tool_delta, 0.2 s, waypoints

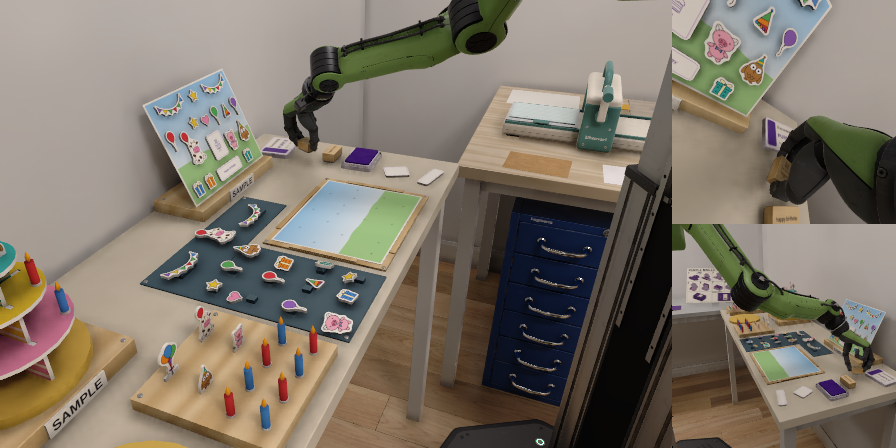R -70 481 1179, 16 97 19, -70 -3 72, 30, tips 15 23 124, 23 69 125, 7 69 125, -10 42 56. Base. Camera 522, 0 51 86, 100 1 0

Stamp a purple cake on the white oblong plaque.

R469473492494499496485t502527491i498485496m499485495r500500500 B500500500
